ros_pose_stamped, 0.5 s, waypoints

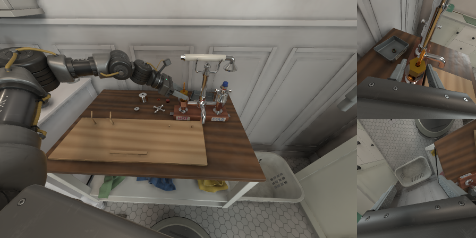R 472 -359 272, 0 0 -100, 0 100 0, 110. L 623 140 133, 33 -77 -54, -92 -40 0, 51. Base. Head 16 44. Camera 129 23 459, 69 20 -70, 28 -96 0
right_pose: {position: {x: 0.4716, y: -0.3592, z: 0.2718}, orientation: {x: 0.000, y: 1.000, z: 0.001, w: 0.001}}
right_gripper: {position: 0.1100}
left_pose: {position: {x: 0.6231, y: 0.1398, z: 0.1328}, orientation: {x: 0.733, y: -0.482, z: 0.401, w: 0.265}}
left_gripper: {position: 0.0506}
base: {forward: 0.0000, left: 0.0000, turn_left: 0.000}
head: {pan: 0.279, tilt: 0.771}

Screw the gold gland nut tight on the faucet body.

right_pose: {position: {x: 0.4720, y: -0.3598, z: 0.2714}, orientation: {x: 0.000, y: 1.000, z: 0.001, w: 0.002}}
left_pose: {position: {x: 0.6213, y: 0.1383, z: 0.1336}, orientation: {x: 0.867, y: -0.128, z: 0.476, w: 0.072}}
